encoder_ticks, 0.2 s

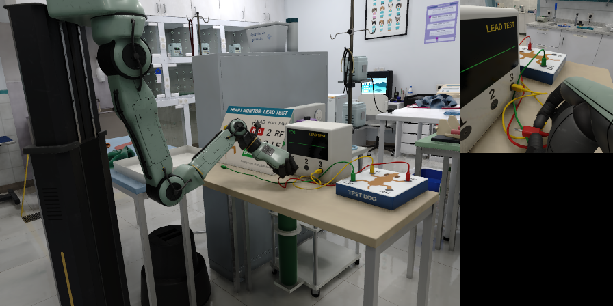R joints -47 6 114 -36 -86 88, 534 314 43, 34 40 -85, 78 -63 2, 1, tips 23 41 129, 25 68 131, 8 54 76, -13 51 68. Torso joints 634. Base. Camera 447 -919 436, -10 97 -24, 99 9 -6
1515,2116,3345,1642,1064,3047,1,23,41,129,25,68,131,8,54,76,-13,51,68,634,0,0,2048

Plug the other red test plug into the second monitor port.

1509,2160,3290,1588,1016,3122,0,25,61,117,29,49,118,8,54,76,-13,51,67,634,0,0,2048
